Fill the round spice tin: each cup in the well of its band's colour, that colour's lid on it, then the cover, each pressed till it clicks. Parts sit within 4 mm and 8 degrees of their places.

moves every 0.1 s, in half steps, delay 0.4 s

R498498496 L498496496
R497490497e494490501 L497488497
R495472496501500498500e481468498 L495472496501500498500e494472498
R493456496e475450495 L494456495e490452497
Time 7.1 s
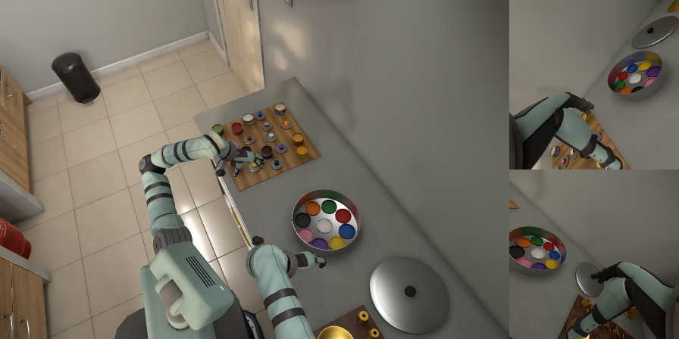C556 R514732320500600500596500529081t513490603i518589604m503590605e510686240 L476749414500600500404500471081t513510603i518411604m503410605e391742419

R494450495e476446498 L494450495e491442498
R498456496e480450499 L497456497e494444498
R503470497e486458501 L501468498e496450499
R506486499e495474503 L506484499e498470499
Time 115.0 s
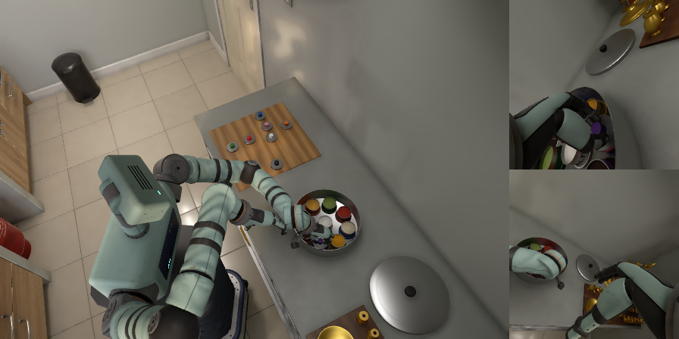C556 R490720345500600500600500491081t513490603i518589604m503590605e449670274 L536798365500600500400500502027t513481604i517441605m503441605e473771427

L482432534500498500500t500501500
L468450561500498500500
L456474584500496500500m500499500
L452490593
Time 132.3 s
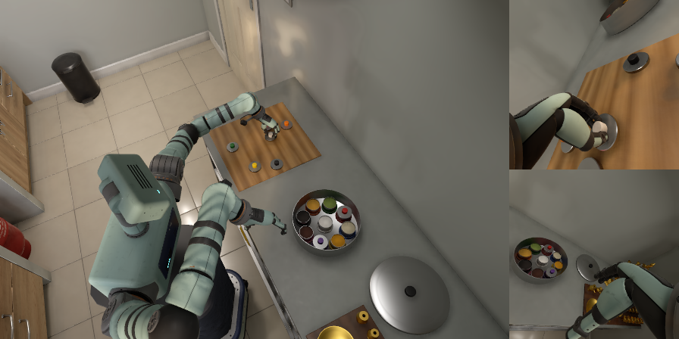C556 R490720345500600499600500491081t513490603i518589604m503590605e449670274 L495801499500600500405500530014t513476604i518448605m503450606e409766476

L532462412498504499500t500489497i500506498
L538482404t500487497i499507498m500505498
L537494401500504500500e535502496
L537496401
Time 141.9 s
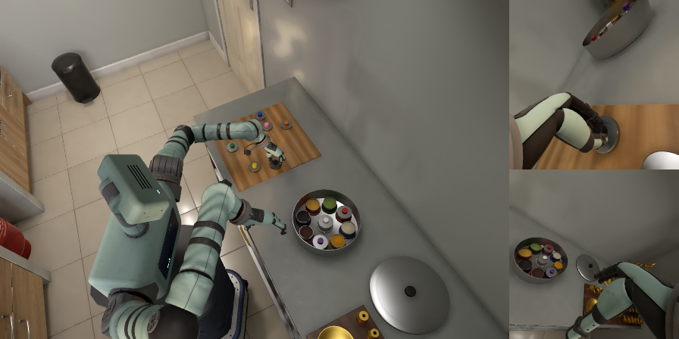C556 R490720345500600499600500491081t513490603i518589604m503590605e449670274 L500805461500600500404500529014t512478604i518452605m503451605e406769475

L498480499t501487497i499508497m500504499
L500460497t501489498i499507498m500503499
L501434491i499507497
L504416481e519456519
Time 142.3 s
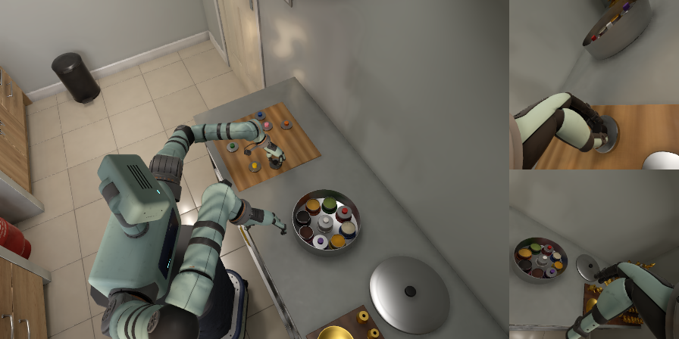C556 R490720345500600499600500491081t513490603i518589604m503590605e449670274 L500805461500600500404500529014t512478605i518452606m503451605e406769475

L510420455500496500500
L521436431500494500500
L526460413500494500500
L530482405500494500500t502487496i499509497m501504498e567480497
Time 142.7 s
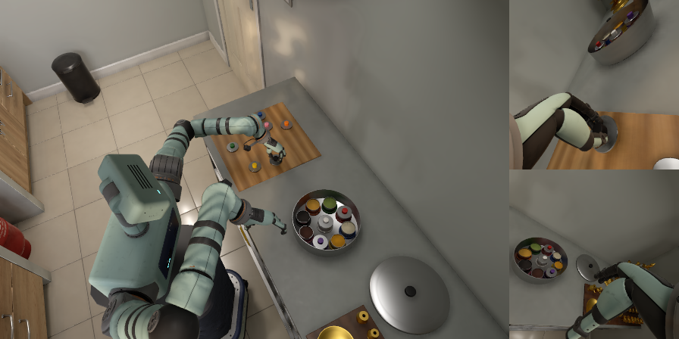C556 R490720345500600499600500491081t513490603i518589604m503590605e449670274 L500792459500600500404500529014t512478605i518452605m503450606e408761479

L532492402498492499500t502486496i499510497e575496488
L530496401498492499500t502485496m501505498e581504480
L529498400498492499500t502486496i499510496m500505498e587514469
L531498399498494499500e589526459
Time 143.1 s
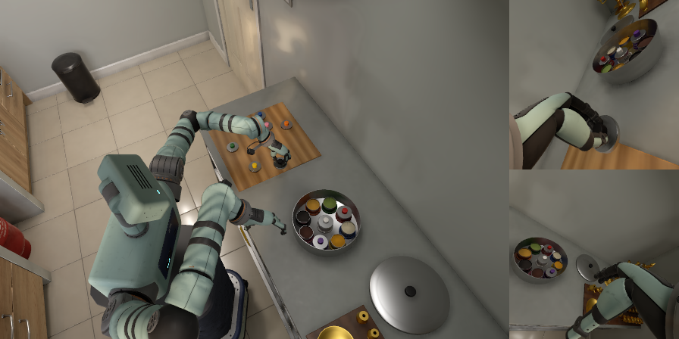C556 R490720345500600499600500491081t513490603i518589604m503590605e449670274 L507783438499600501403499524014t512477605i518451605m503450605e420753480

L531498399498494499500e589532449
L531498399498494499500e588532440
L529496402498494499500e583528434
L526498410498494499500
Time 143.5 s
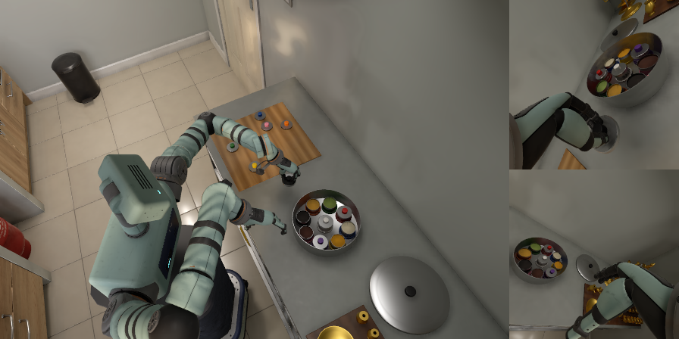C556 R490720345500600499600500491081t513490603i518589604m503590605e449670274 L514784420499600501402499518013t512477605i518452606m503450605e439755474

L520496428500494500500
L512496449500496500500
L504496474
Lt501490497i499508497m500503498
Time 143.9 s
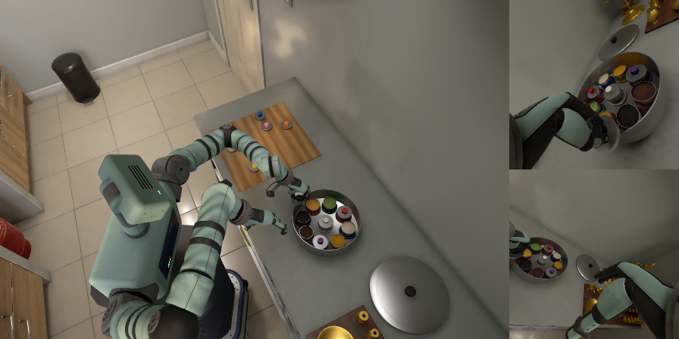C556 R490720345500600499600500491081t513490603i518589604m503590605e449670274 L521784399500600500401500513013t512477605i518452605m503451605e457761461

hold
Lm501503499
L498500499
L500510497
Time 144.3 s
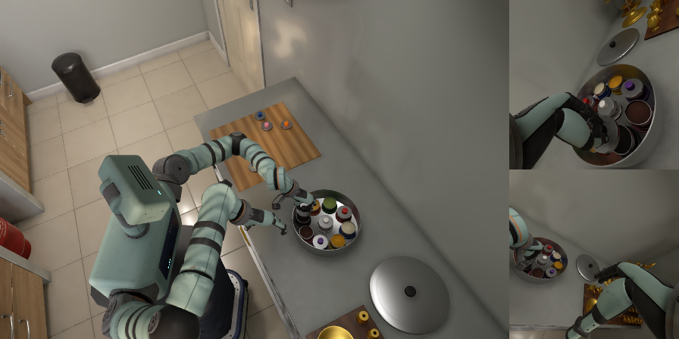C556 R490720345500600499600500491081t513490603i518589604m503590605e449670274 L523784392499600500401499511014t512478605i517452605m503451605e462761455

L498524496
L497538498
L497544500
L497534500
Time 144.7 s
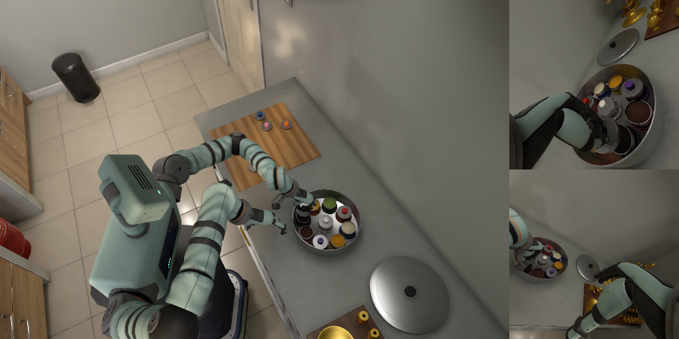C556 R490720345500600499600500491081t513490603i518589604m503590605e449670274 L524786392499600500401499511014t512478604i517452605m504451605e462762455

L497522498
L497514498
L498508499
L498508499
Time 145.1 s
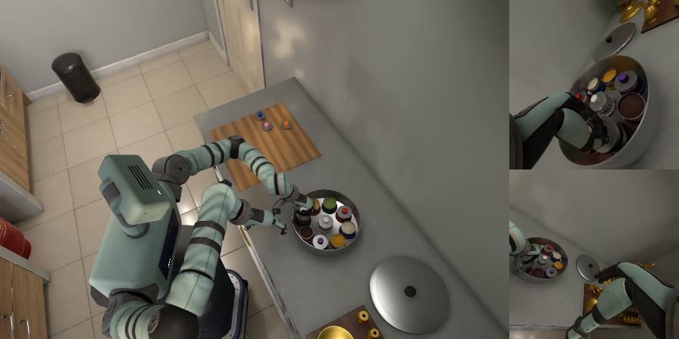C556 R490720345500600499600500491081t513490603i518589604m503590605e449670274 L524795392499600500401499511014t512478604i517452605m504451605e459767455

L497508498
L497512498
L498520499t502487497i500509497m500503499
L498524499t502486497
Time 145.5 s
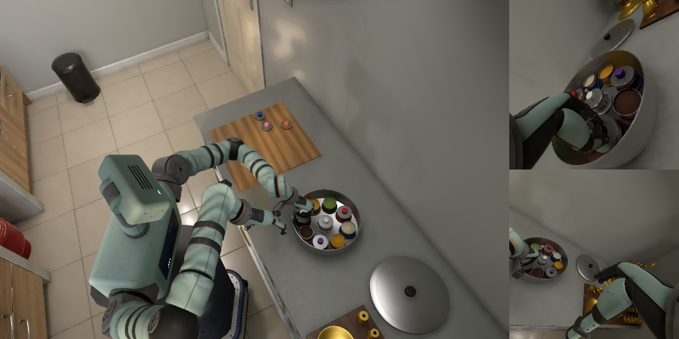C556 R490720345500600500600500491081t513490603i518589604m503590605e449670274 L524797392500600500401500511014t512478604i517452605m504451605e458769454

L497530500t502485496i500509497m500504498
hold
Lt502485496
hold
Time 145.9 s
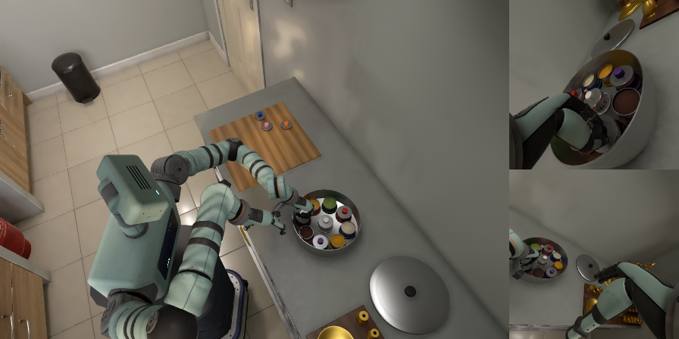C556 R489720345500600500600500491081t513490603i518589604m503590605e449670274 L524798392500600500401500511014t512478604i518452605m504451605e458769454

hold
L497522500t501488498i499507498m500503499
L497514500t500496499i500502499m500501499
L497506500t500501500i500499500m500499500
L497502500t500501500i500498500
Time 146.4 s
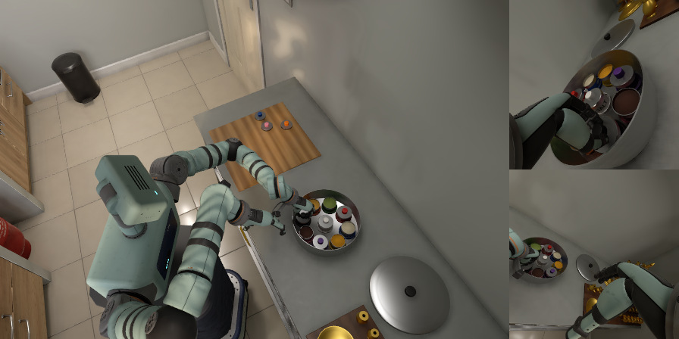C556 R489720345500600500600500491081t513490603i518589604m503590605e450670274 L524798392500600500401500511014t512478604i518452605m504451605e458769454

L496500499t500502500i500497500m500498500
L496498499t500503500i500496500m500497500
L496496499t500506500i500491500m500492500
L498492499t501506500i500487500m500491500
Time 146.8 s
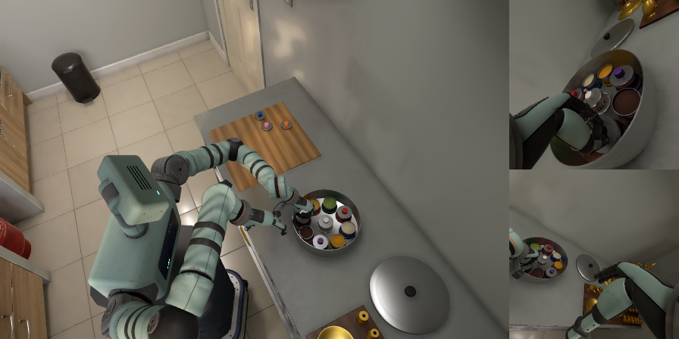C556 R490720345500600500600500491081t513490603i518589604m503590605e449670274 L524798392499600500401499511016t512480604i518452605m504450605e458769454

L498476499t501504500i500490500
L494458501t501501500m500496500
L485440517i500497501m500496501
L471432536t500499501
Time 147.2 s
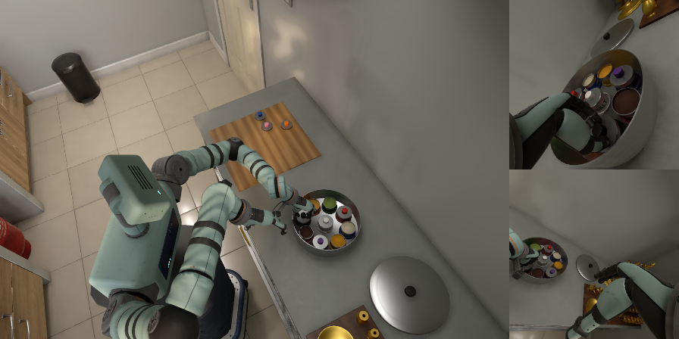C556 R490720345500600499600500491081t513490603i518589604m503590605e449670274 L524797392499600500401499511028t512484604i518444605m504443605e458769454

L454452560500502500500t500499500
L441476581t500499500m500499500e425468572
L435492589500502500500e405470572
L436498592e394462567
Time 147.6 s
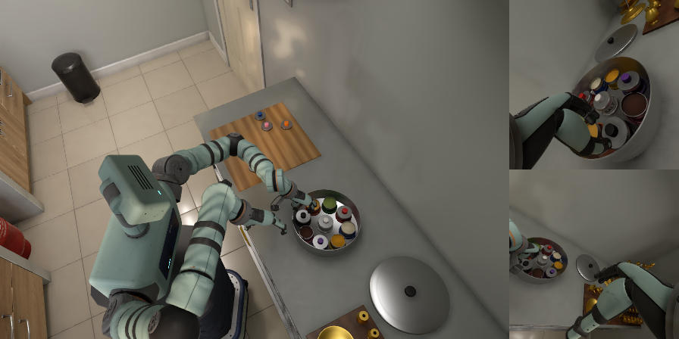C556 R490720345500600500600500491081t513490603i518589604m503590605e449670274 L521786396500600500401500511035t513485604i518437606m503438605e458761459

L435500589502502501500e389456557
L434500588502504501500e384462544
L435504586e380486529
L436510587502502501500e379514513
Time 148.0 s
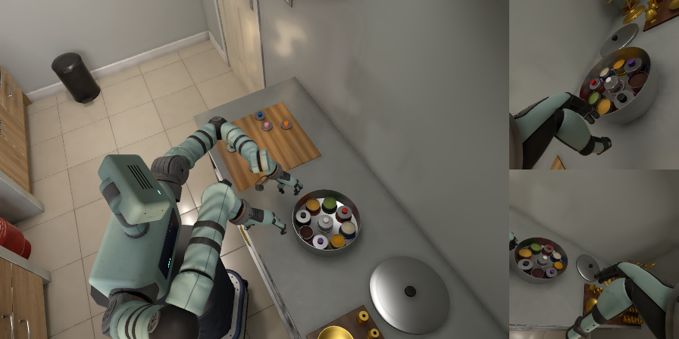C556 R490720345500600499600500491081t513490603i518589604m503590605e449670274 L507783415501600499401501513035t513484604i518437606m503437605e438753475

L437518590502502501500e381534497
L437524590e387540485
L438528586502502501500e396538476
L442532579
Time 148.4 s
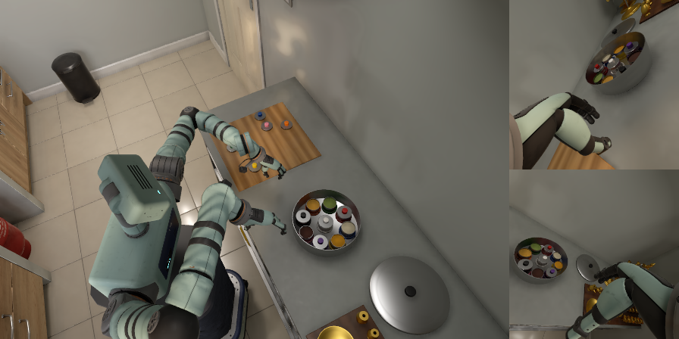C556 R490720345500600500600500491081t513490603i518589604m503590605e449670274 L491785437500600499401500516035t513484604i518437606m503437605e411751482

L454526563
L467520542
L482510521
hold
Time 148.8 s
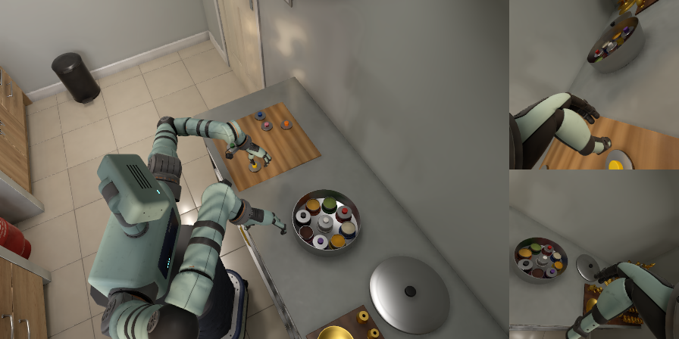C556 R490720345500600500600500491081t513490603i518589604m503590605e449670274 L480791453500600499402500517035t513484604i518437606m503437605e387759477

hold
hold
L500514497
L500532497t500498500i500504500m500503500
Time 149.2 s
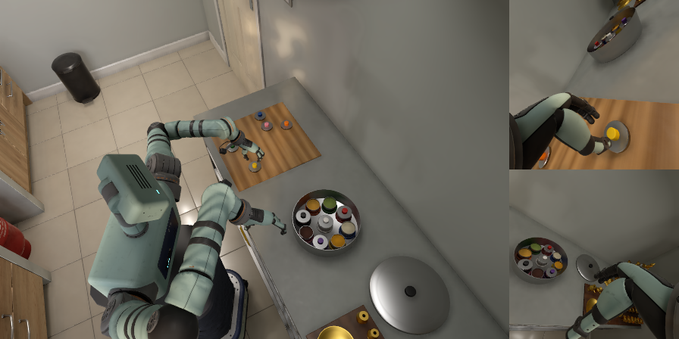C556 R490720345500600500600500491081t513490603i518589604m503590605e449670274 L476794459500600500401500517035t513484604i518437606m503437605e381761474

L498538499t500497500i500503500m500501500
L498538499t500493499i500506499m500503499
L498528499t500496500i500505500m500505500
L497514498t500497500i500506500
Lt500498500i500505500m500505500
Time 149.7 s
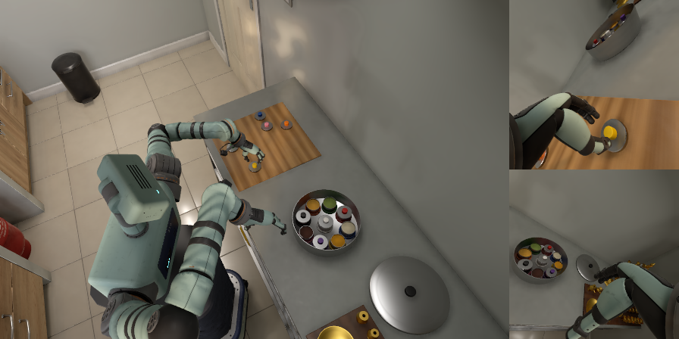C556 R490720345500600499600500491081t513490603i518589604m503590605e449670274 L476799459500600500401500517033t513484604i518439606m503438605e381764472

Lt500497501i500506500m500505500
Lt500497500i500506500m500505500
Lt500496500i500506500m500505500
Lt500500499i500501500m500505500
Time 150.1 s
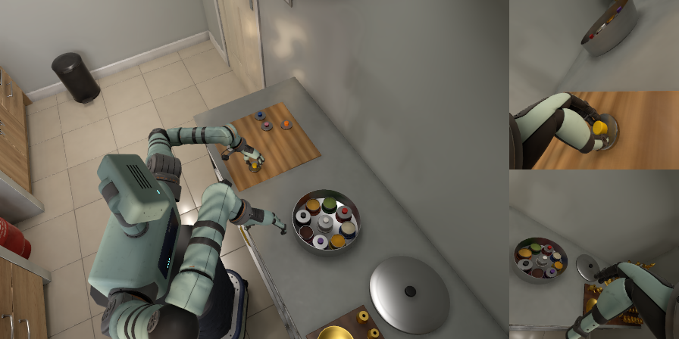C556 R490720345500600499600500491081t513490603i518589604m503590605e449670274 L476805459500600500401500517022t513479604i518446606m504444605e381767471

Li500500499m500505500
L498498499t500495499i500505498m500501499
Lt501489498i499508498m500501499
Lt501487498i499508498
